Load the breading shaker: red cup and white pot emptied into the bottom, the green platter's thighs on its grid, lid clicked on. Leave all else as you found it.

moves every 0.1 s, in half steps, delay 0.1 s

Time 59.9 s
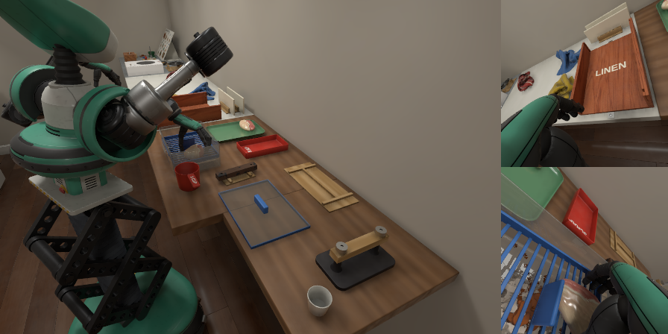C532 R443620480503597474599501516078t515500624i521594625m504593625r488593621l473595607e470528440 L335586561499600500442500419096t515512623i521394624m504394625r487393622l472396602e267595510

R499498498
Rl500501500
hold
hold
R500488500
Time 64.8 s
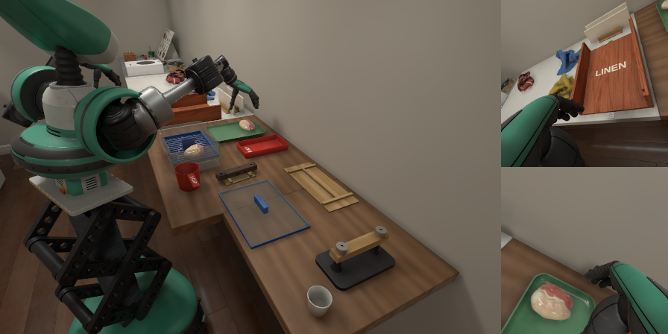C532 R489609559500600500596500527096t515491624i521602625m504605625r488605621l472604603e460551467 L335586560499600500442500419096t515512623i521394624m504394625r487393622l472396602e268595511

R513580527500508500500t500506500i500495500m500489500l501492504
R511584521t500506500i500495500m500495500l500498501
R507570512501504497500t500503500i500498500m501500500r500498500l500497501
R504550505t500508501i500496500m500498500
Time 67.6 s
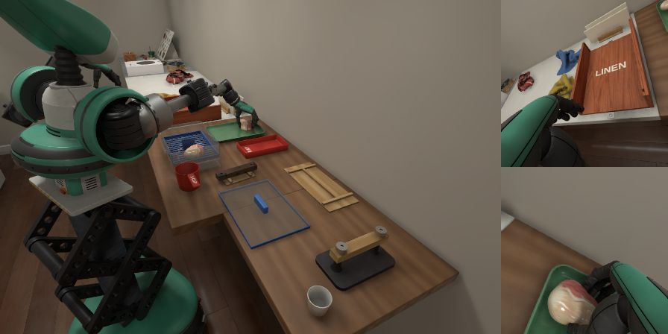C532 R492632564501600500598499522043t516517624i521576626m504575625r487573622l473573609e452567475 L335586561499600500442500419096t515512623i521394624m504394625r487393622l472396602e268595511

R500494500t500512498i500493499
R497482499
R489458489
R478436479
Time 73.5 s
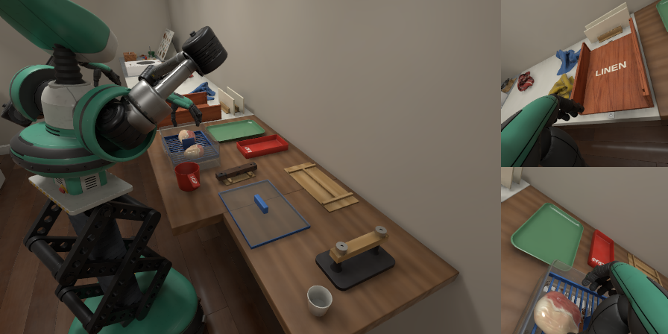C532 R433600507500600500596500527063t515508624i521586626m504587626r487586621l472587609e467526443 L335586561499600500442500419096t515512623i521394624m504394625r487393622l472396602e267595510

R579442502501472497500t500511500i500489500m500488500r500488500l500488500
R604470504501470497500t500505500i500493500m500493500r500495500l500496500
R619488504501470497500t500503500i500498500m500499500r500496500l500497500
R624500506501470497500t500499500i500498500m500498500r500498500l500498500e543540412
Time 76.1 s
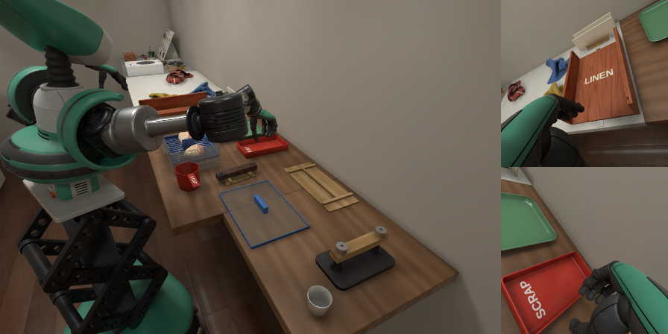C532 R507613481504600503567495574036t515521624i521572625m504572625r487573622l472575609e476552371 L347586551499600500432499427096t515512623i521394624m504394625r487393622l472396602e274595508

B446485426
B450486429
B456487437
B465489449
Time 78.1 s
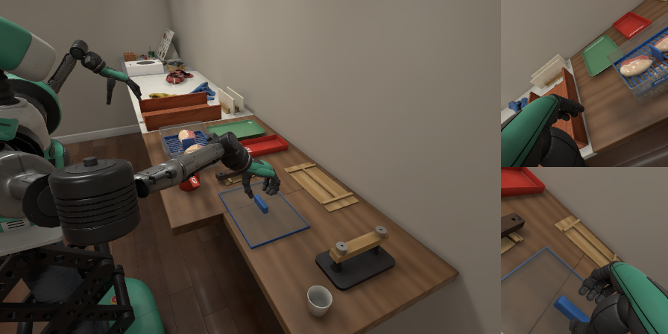C532 R502623412505600502584495553033t515523624i521570625m504571625r487571622l472574609e447555322 L368586523499600500414500449096t515512623i521394624m504394625r487393622l472396602e286595503

R500536500t500511500i500489500m500489500r500489500l501488500
R499522498t500503500i500499500m500495500r500495500l501494500e502518499
Rm500497500r500497500l500497500e501516497
Rt501510497i500492498m500498499r500495500l500495500
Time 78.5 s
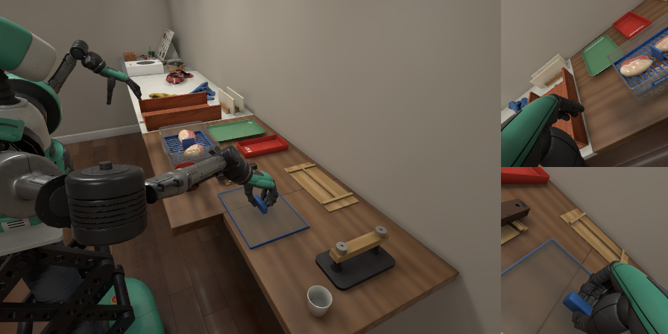C532 R502630412505600503584494553014t515532624i521562626m504560625r487560622l473561609e448558322 L368586523499600500414500449096t515512623i521394624m504394625r487393622l472396602e286595503

Rt502523491i499484495m501494497
Rt504531486i499481493m501492496
Rt503530486r501494498
Ri499481493m500491497l500499500
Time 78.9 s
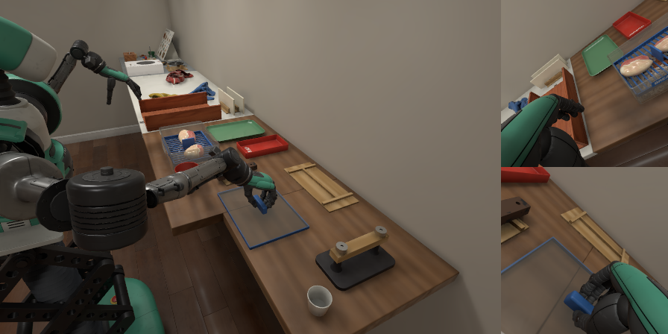C532 R502630412505600502584494553010t516534623i521560625m504559625r487557622l472556610e448558322 L368586523499600500414500449096t515512623i521394624m504394625r487393622l472396602e286595503

Rt503528488i499482493
Rt502526489m500492497
Rt501523491i500484494m501494497
Rt500519493i500486495m501495498r500497499
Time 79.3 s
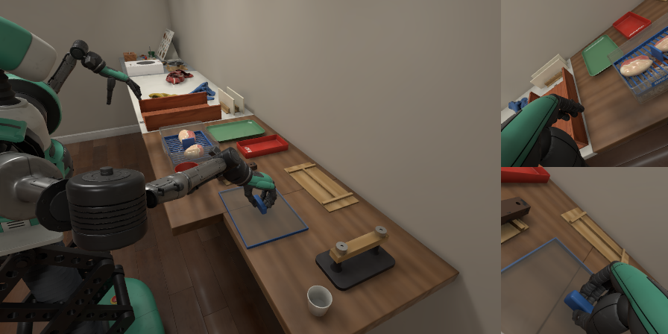C532 R502630412505600503584494553010t516534624i521560626m504558625r488555622l472556610e448558322 L368586523499600500414500449096t515512623i521394624m504394625r487393622l472396602e286595503

Rt500517494i500488496m500496498
R500494500t499514495i499489496m500497498
R500484500i499490497
R499462503t499514496m500497499
R497434503t500517494i500489496m500496499
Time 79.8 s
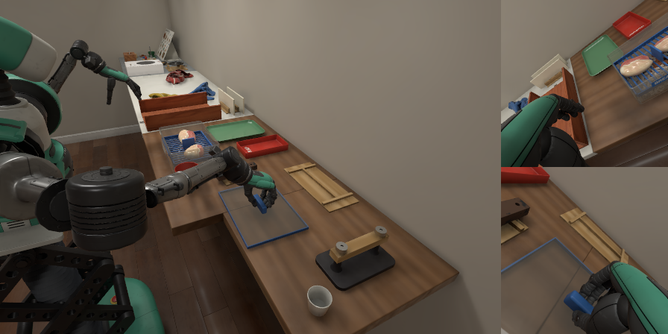C532 R502628412505600503584494553011t516533624i521560626m504558625r487555622l472556609e447557321 L368586523499600500414500449096t515512623i521394624m504394625r487393622l472396602e286595503

R492410506t500519494i500488496
R489390509t500518494i500489496
R483390516t500517494e493462503
R474402526t499516494i499490496
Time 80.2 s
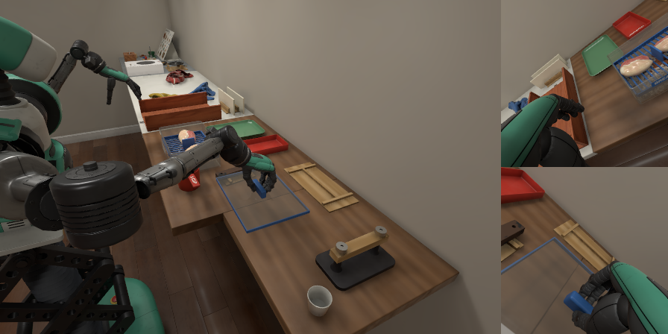C532 R501610414505600503584494553011t516533624i521560626m504558625r487555622l472556609e445552320 L368586523499600500414500449096t515512623i521394624m504394625r487393622l472396602e286595503

R458430544
R439458562t499515495m500497499
R426482577t500517494r501496498
R419494582t500519493i500489496m501496498
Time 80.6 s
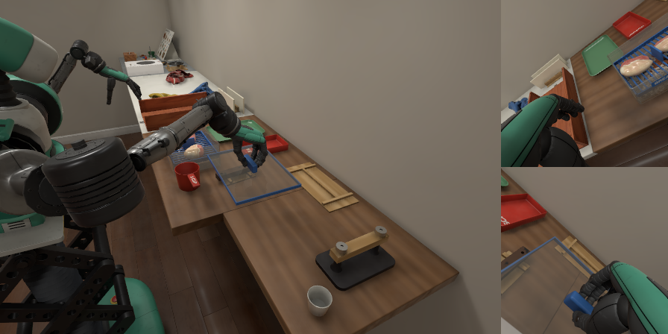C532 R491598423505600502584494553011t516533624i521560625m504558625r487555622l472556609e447546327 L368586523499600501414500449096t515512623i521394624m504394625r487393622l472396602e286595504

R417498585e514470568
R415500586501500502500r500497499e510468576
R415496588t500520493i499488496m500496498
R417500585
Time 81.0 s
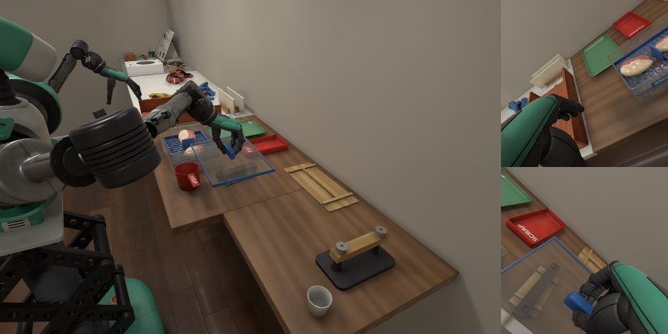C532 R475597440505600503585494553011t516533624i521560625m504558625r487555622l472556609e449540342 L368586523499600501414500449096t515512623i521394624m504394625r487393622l472396602e286595503

R417498585r501496498
R417498585
R415498586t499518494
R417498585e477482601
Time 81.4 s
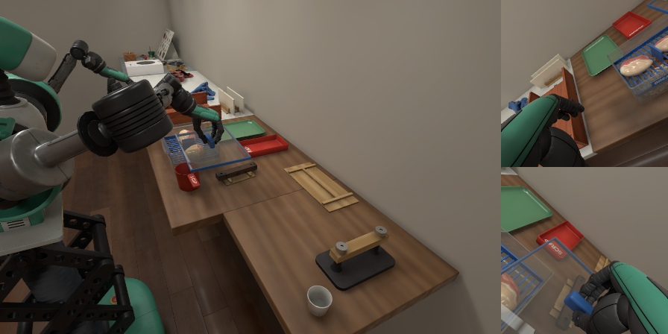C532 R458597458505600502585495553011t516533624i521560626m504558625r487555622l472556609e448537361 L368586523499600501414500449096t515512623i521394624m504394625r487393622l472396602e286595503

R418500582
R422504578
R434510565t499518494i499490496m500497499r500497499
R454512545
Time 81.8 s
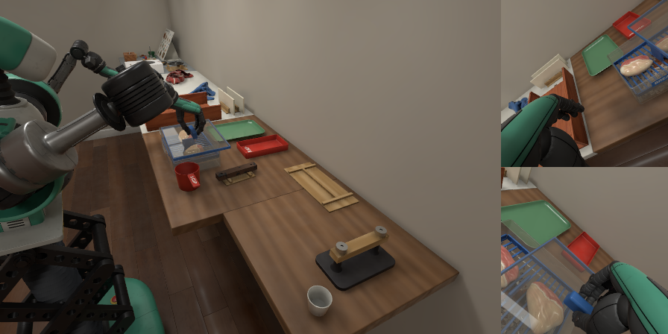C532 R441598474505600502585495553011t516533624i521559625m504558625r488555622l472556609e443535380 L368586523499600501414500449096t515512623i521394624m504394625r487393622l472396602e286595503

R474510526
hold
hold
hold
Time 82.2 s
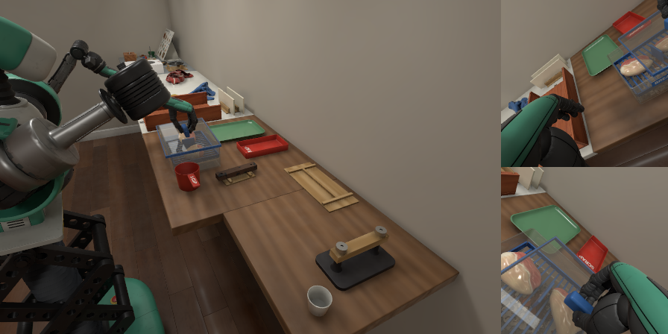C532 R437600479505600502585495553011t515533624i520560625m504558625r487555622l472556609e441536384 L368586523499600500414500449096t515512623i521394624m504394625r487393622l472396602e286595503

Rt499518493i500488496
R500498500
R501498508501500502500
R504496520502498506500
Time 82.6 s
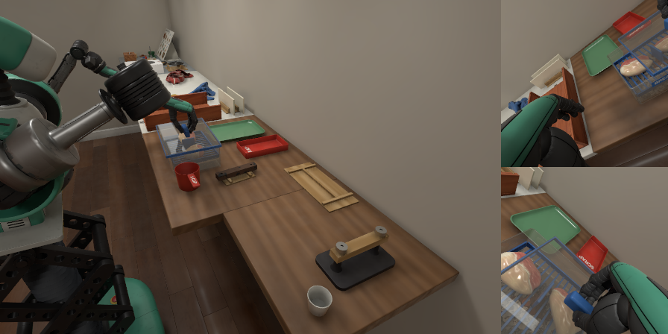C532 R437600479505600503585495553011t515533624i521560625m504558625r487555622l472556609e441536384 L368586523499600500414500449096t515512623i521394624m504394625r487393622l472396602e286595503

R506494534502498510500t500519493r501496498
R509494546502496514500
R508496551502496514500
R508500549504496514500
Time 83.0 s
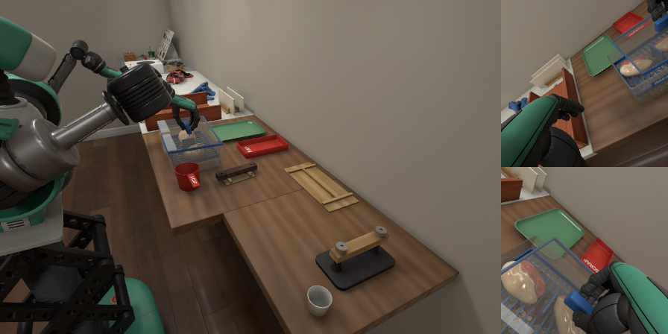C532 R438599487497600504584501555011t515533624i521560625m504558625r487555622l472556609e440540389 L368586523499600500414500449096t515512623i521394624m504394625r487393622l472396602e286595503

R503508533504498509500
R499516518
R492516508501500502500
R489512505
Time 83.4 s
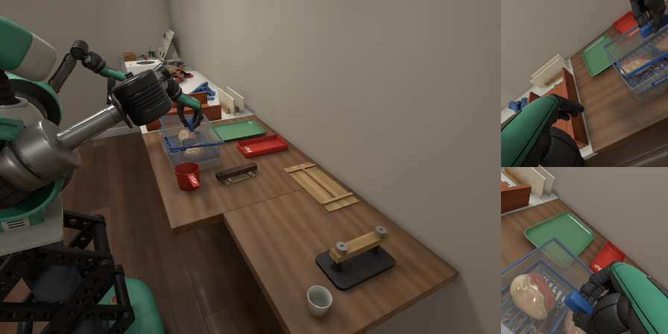C532 R438601493491599505583504556011t515533624i521560625m504558625r487555622l472556609e439543392 L368586523499600500414500449096t515512623i521394624m504394625r487393622l472396602e286595503

R483508505
R481504506501500497500
R483506505500500496500
R486508504499500492500
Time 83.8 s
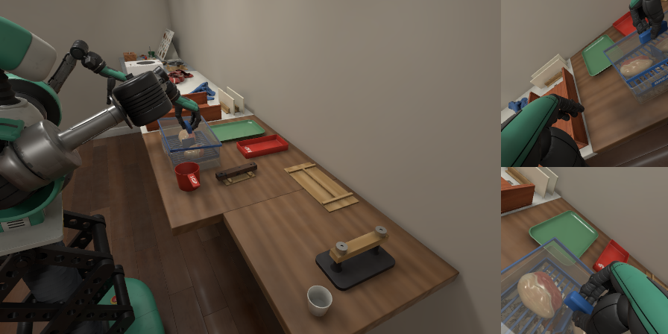C532 R435603494492600505583504556011t515533624i521560625m504558625r487555622l472556609e438543394 L368586523499600500414500449096t515512623i521394624m504394625r487393622l472396602e286595503

R490512502495500489500
R492512501495500489500e493508514
R494512502495500489500e497516512
R496512500497500488500e498514510
